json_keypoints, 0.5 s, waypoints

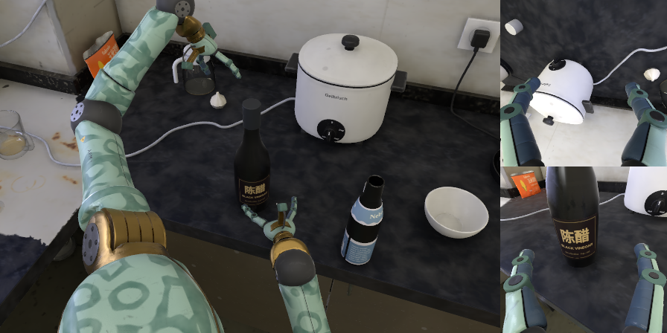R 330 256 111, 24 95 -18, 97 -24 0, 83, tips 0 -50 96, 0 49 97. L 336 492 273, 43 -6 -90, -45 85 -27, 74, tips 0 43 97, 0 -42 97. Camera 64 -225 763, 30 64 -71, 90 -43 -1
{"right": {"points": [301.1, 141.3, 133.3, 279.6, 268.3, 111.5, 379.7, 243.3, 111.2], "thumb": [0.0, -49.5, 96.4], "index": [0.0, 49.0, 96.9]}, "left": {"points": [285.0, 498.9, 381.0, 315.2, 531.9, 260.1, 357.5, 451.6, 285.5], "thumb": [0.0, 42.8, 96.8], "index": [0.0, -42.4, 96.9]}}

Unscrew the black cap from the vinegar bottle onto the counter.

{"right": {"points": [297.7, 150.0, 126.2, 275.3, 277.0, 105.3, 375.6, 252.7, 104.9]}, "left": {"points": [320.6, 435.2, 427.5, 362.4, 476.2, 312.5, 330.7, 386.7, 308.3], "thumb": [0.0, 43.1, 96.7], "index": [0.0, -42.6, 97.4]}}
